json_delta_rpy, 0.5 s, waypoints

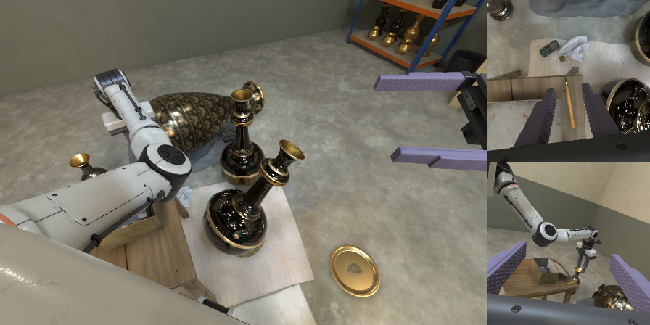R 465 -92 906, -21 97 -7, 96 22 18, 128. L 516 523 573, 11 13 -98, 77 -64 0, 40. Head 20 50. Camera 142 27 1107, 60 22 -76, 34 -94 0

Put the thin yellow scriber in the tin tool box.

{"right": {"position": {"x": 0.0, "y": 0.1, "z": 0.1}}, "left": {"position": {"x": -0.3, "y": 8.6, "z": -48.0}, "rotation": {"roll": -0.7, "pitch": 0.7, "yaw": 0.0}, "grip": 0.25}}
